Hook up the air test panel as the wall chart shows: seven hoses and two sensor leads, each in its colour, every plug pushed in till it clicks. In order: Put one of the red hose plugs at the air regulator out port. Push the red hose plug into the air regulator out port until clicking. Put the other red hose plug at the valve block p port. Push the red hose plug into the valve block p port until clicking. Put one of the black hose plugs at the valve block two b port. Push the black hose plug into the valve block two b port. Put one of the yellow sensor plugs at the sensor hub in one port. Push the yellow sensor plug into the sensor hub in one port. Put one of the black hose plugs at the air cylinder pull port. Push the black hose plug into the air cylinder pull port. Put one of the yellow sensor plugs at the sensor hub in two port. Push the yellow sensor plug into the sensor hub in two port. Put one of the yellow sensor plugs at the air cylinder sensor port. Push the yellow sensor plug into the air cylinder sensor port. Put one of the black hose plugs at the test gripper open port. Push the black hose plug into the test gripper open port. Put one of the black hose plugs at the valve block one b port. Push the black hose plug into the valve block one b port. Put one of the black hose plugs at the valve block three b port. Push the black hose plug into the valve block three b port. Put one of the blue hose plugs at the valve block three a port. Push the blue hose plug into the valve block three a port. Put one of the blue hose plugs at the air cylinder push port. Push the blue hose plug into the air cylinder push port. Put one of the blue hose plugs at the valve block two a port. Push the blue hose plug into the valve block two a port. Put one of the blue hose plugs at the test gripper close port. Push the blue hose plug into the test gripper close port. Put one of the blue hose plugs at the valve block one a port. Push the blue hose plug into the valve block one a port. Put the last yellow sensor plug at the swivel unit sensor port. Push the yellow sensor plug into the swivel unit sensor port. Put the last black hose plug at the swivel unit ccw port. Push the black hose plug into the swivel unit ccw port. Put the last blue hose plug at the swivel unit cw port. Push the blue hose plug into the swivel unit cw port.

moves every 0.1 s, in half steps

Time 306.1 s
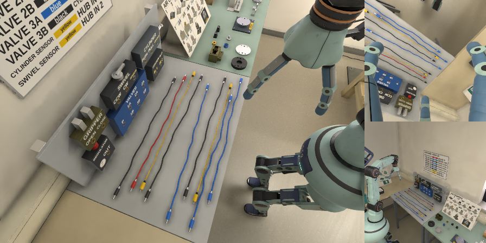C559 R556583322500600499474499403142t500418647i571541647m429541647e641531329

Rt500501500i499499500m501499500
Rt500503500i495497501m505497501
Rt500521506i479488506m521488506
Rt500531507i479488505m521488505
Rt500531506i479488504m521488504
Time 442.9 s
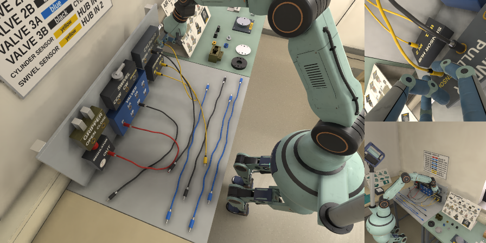C559 R484647436461591514414458531032t500528603i518513646m482513646e568567368

Ri502499501m498499501
Rt500500498m501497500
hold
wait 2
R517486492t500500501
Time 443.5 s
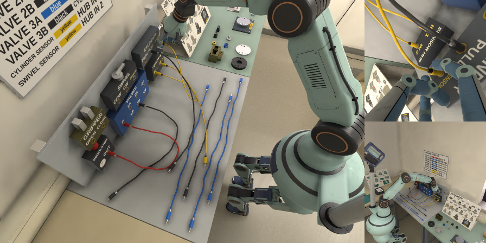C559 R484647436461591514414458531031t500528601i519511647m482511647e568568368

R536472483
R548462461t500500502
R548462437t500500501
R529476413
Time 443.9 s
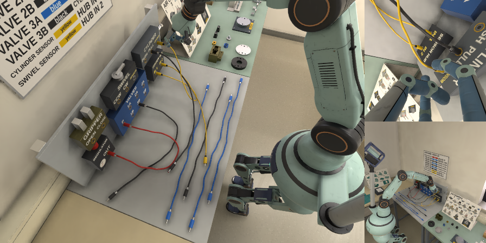C559 R493640428460591514415458531031t500528602i519511647m482511647e576557360

R506494398
R487510392
R477518393
R468524396499498499500
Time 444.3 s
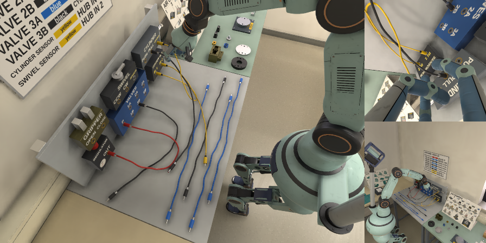C559 R492641406461591514415458531031t500528602i519511647m482511647e581551348

R465526398500494500500
R465528401499484499500
R467528403497474497500
R465528401497470497500
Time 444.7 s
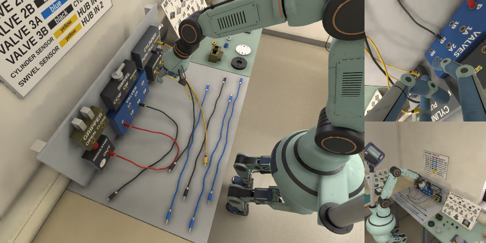C559 R485647384461591510411459521031t500528602i518511647m482511647e579550343

R465528401499468499500
R467526403499468499500
R465526404500468497500
R464528402499468496500
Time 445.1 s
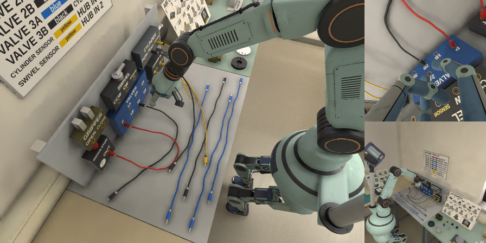C559 R478653362461592501408461500031t500528602i518511647m482511647e574552340

R464528400497468497500
R465528401499470499500
R464526402499470499500
R464528402500468497500
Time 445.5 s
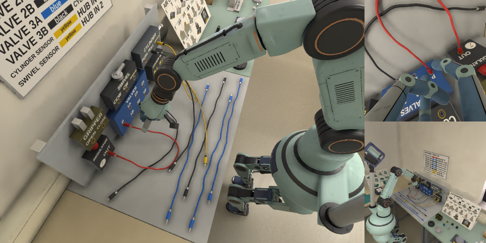C559 R471659340464593492409464479031t500528602i518511647m482511647e567556336

R462530404500468497500
R460532404499468499500
R457534406499470499500
R454536409501470499500
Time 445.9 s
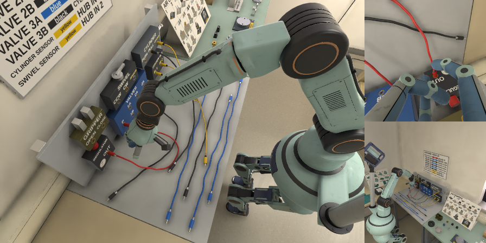C559 R462666319469594484416466458031t500528603i518511647m482511647e557563330

R451540412501468499500
R446544416499468499500
R445546423499470499500
R447546434500474500500
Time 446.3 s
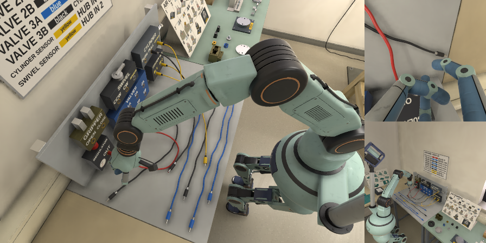C559 R452675301476595479428468439031t500528602i518511647m482511647e544577323

R450542446501478501500
R460532460
R473522474
R488512487499500501500
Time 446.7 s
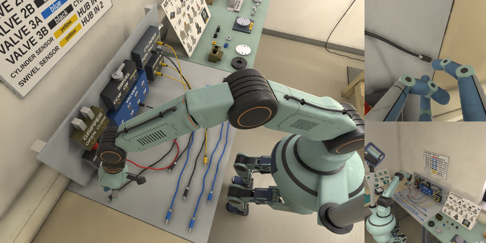C559 R443683291478595477434468432031t500528603i518511647m482511647e536590318

R496504496
hold
R500498500500500500500
hold
